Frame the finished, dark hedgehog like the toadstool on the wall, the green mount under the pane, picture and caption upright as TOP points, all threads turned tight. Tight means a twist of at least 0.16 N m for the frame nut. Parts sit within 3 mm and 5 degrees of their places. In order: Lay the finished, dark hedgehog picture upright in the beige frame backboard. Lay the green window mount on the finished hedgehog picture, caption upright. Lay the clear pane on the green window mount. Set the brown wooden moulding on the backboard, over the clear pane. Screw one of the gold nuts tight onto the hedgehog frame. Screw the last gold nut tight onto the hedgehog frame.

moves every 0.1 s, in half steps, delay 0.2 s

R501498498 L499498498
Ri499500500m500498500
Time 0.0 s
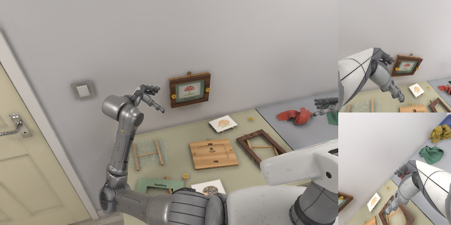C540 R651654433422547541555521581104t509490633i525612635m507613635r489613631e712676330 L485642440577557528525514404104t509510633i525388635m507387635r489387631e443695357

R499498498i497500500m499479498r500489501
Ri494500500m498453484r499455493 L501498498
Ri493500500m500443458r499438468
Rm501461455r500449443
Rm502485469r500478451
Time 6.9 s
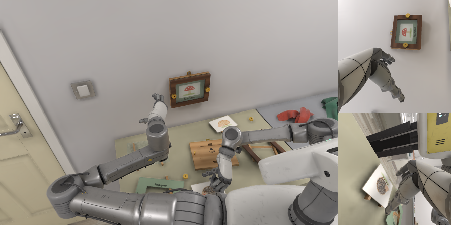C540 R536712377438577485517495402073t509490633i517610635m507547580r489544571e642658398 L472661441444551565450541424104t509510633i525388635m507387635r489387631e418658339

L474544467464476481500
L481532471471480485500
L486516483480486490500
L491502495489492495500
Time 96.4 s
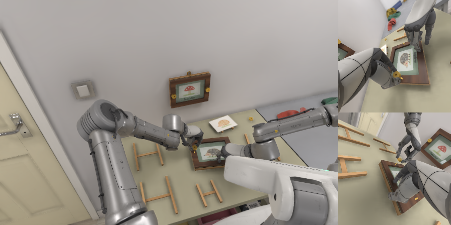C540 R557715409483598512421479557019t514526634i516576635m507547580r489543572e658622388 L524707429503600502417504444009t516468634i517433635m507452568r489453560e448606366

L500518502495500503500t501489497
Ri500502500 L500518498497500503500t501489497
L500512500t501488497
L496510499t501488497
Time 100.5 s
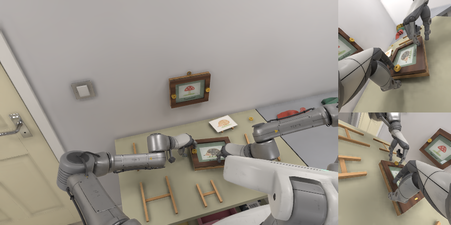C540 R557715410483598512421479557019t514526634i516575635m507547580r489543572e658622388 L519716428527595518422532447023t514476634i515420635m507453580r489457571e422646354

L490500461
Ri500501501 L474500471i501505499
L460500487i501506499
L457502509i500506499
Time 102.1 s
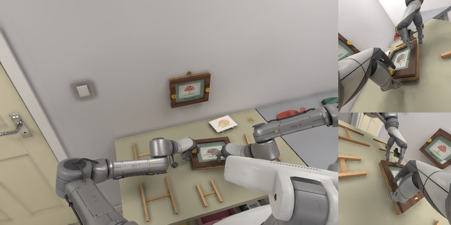C540 R557716409483598512421479557020t514526634i516576635m507547580r489543572e658623388 L520716421527595518422533447024t514476634i517418636m507453580r489457571e420651351

Ri500500501 L467502531i499503499
L487500540i499500500
L513498536i499498500
L530498521
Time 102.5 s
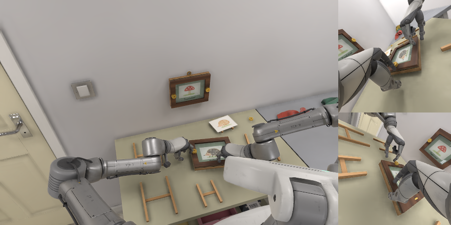C540 R557715409483598512421479557019t514526634i516575635m507547580r489543572e658623388 L513716424527594518422533447021t514477634i517424635m507453580r489457571e417647349

L536500505
L536500497i500497501
L533500494i501499501
L523500494
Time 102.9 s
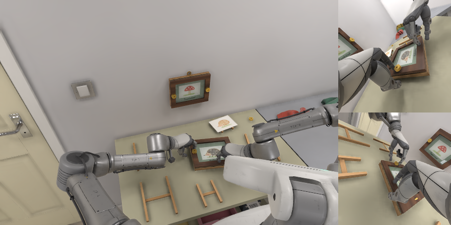C540 R557715409483598512421479557019t514526634i516575635m507547580r489543572e658622388 L519716428527595518422533447023t514476634i515421635m507453580r489457571e422646353

Ri501502501 Li500501500
hold
hold
L495500487e495500495
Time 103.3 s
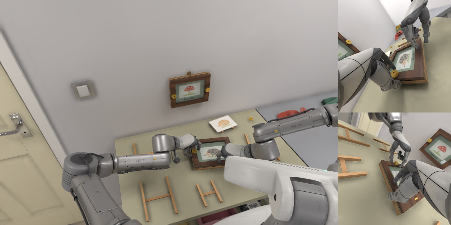C540 R557715409483598512421479557020t514526634i516576636m507547580r489543572e658623388 L523716428527595518422533447023t514476634i516421636m507453580r489457571e424649355

L491498471e484502485
Ri500501501 L485498467
L482500468
L470502479i500503499
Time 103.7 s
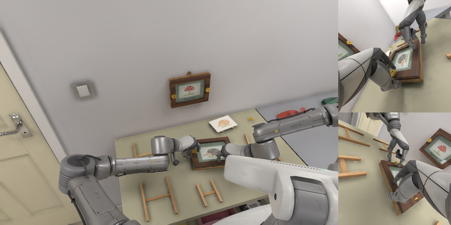C540 R557715409483598512421479557020t514526634i516576636m507547580r489543572e658622388 L522716424527595518422533447023t514476634i516420636m507453580r489457571e422649353

L459502492i500505499
L460500514
L471500534
L496500540i500499500
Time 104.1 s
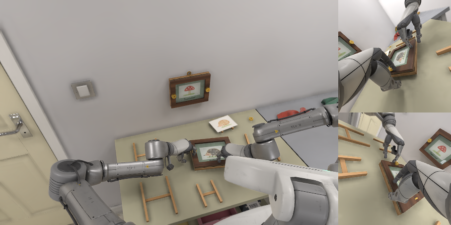C540 R557715409483598512421479557020t514526634i516576636m507547580r489543572e658623388 L515716420527594518422533447022t514476634i517423635m507453580r489457571e417649348

L517500535
L532498521
L538498503i500496501
L533500485i500496501
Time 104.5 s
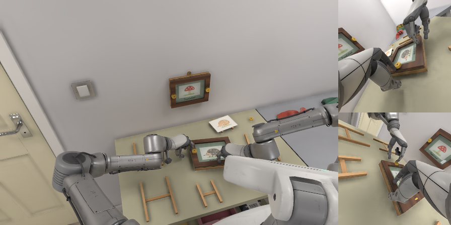C540 R557715409483598512421479557019t514526634i516575636m507547580r489543572e657622388 L515716428527595518422533447021t514476634i516425635m507453580r489457571e420644352

Ri501502500 L526500473i501499500
L510500465
L491500465i501504500
L474500471
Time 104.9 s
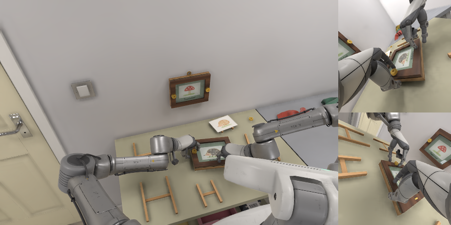C540 R557716409483598512421479557020t514526634i516576635m507547580r489543572e658622388 L522716425527595518422532447024t514476634i516419636m507453580r489457571e422649353

L463500484i500505500
Ri500500502 L460502506i499504499
L466502529
Ri500499502 L485500541
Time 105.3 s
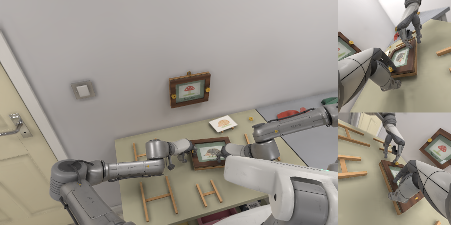C540 R557716409483598512421480557020t514526634i516577635m507547580r489543572e657623388 L516716420527594518422533447022t514476634i518422636m507453580r489457571e417650348

L510500539i500499500
L527498526i500498500
Ri501501501 L535498508i500496501
L537500491i500495501
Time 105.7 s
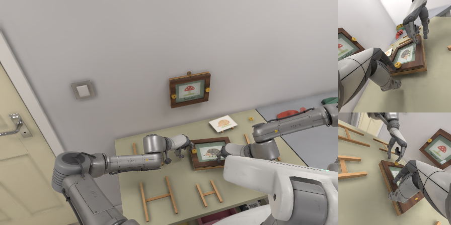C540 R557715409483598512421479557019t514526634i516575636m507547580r489543572e657622388 L515716428527595518422533447021t514476634i516426635m507453580r489457571e420644351

L529500476
L515500468
Ri500501500 L497500464i500503500
L480500468i500504500
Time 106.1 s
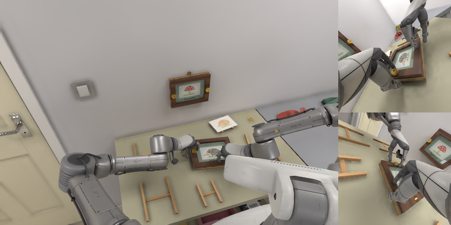C540 R557715409483598512421479557019t514526634i516575636m507547580r489543572e658622388 L522716425527595518422532447024t514476634i516419636m507453580r489457571e422648353

L466500478i500504500
L459502500i500505499
L462500522i500504499
L479500540
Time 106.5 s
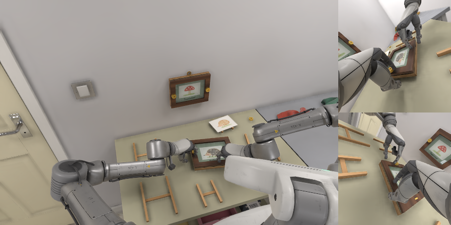C540 R557716409483598512421479557020t514526634i516576635m507547580r489543572e658623388 L517716419527594518422533447023t514476634i517421636m507453580r489457571e417650348

L502500543i500499500
L522500530
Ri501501501 L534500512i499497500
L536498495
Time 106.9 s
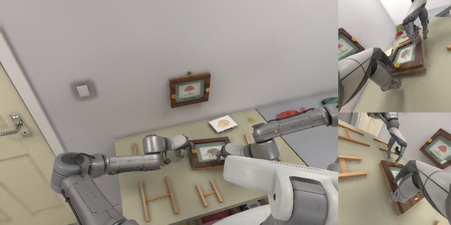C540 R557716409483598512421480557019t514526634i516576635m507547580r489543572e657622388 L514716427527595518422533447021t514476634i517425635m507453580r489457571e419644351

L533498482i500497501
L519500470
L505500464
Ri500500502 L485500465i501504500
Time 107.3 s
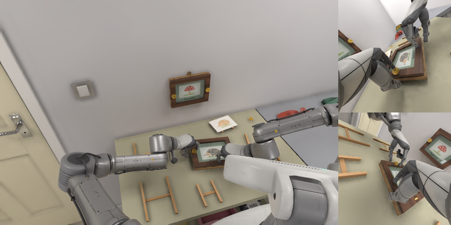C540 R557716410483598512421479557020t514526634i517576635m507547580r489543572e657622388 L521716426527595518422532447024t514476634i515418636m507453580r489457571e422648353

L470500472i501505499
L461502493i500505499
L458502515
L473500533i499500500
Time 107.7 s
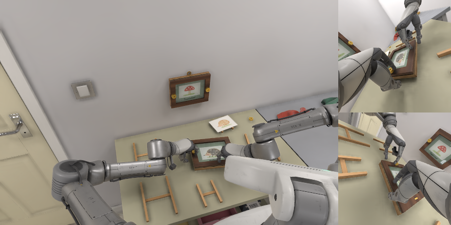C540 R557715409483598512421479557020t514526634i516576636m507547580r489543572e658622388 L518716420527595518422533447023t514476634i517422636m507453580r489457571e418651349

L494500543i500499500
Ri501501500 L517500535
L532500521i500498500
L534496514496500507500
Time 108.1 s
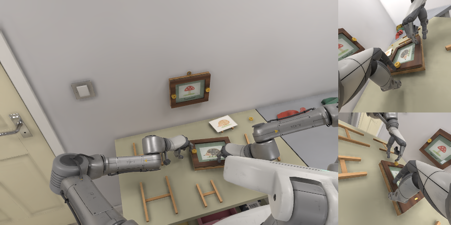C540 R557715409483598512421479557019t514526634i516575636m507547580r489543572e658622388 L514716427527594518422533447021t514476634i517424635m507453580r489457571e418645350

L530490511491500513500i500497501
L520480507490500517500
L513472501488500519500i499500500
L513474495487500522500i500501500
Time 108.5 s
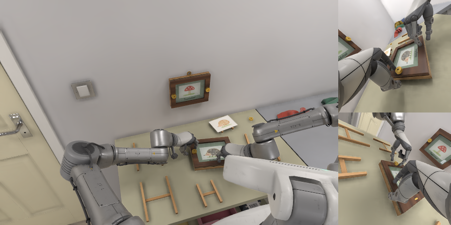C540 R557716409483598512421479557019t514526634i516576635m507547580r489543572e657622388 L520715430521597514420525445023t514476634i516421636m507453580r489457571e426639358

L515480492487498522500
L515486492488498517500e584402524
L511490495491500513500e574420516
Le546458509
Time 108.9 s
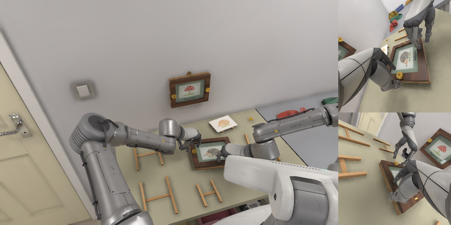C540 R557716409483598512421479557020t514526634i516576635m507547580r489543572e657622388 L523710429507600504418508443023t514476634i516421636m507453580r489457571e439617364

L500498498499500502500
hold
Ri500500501
hold
